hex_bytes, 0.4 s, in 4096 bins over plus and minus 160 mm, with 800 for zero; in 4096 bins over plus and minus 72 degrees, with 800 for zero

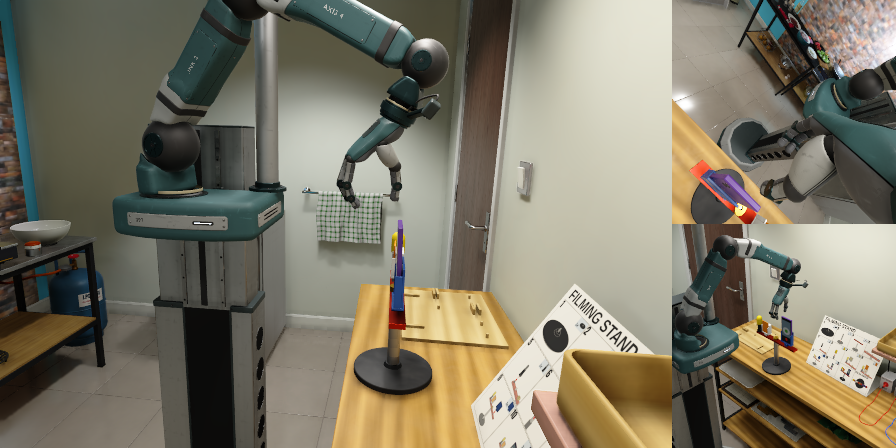R 71 112 742, 20 97 13, -98 19 9, 54, tips 15 12 124, 24 81 125, 7 81 125. Base. Camera 511, 0 21 98, 100 -2 0

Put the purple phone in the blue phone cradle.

7B1A3A71B92F8547E56F2800800800800800800800800800800800800
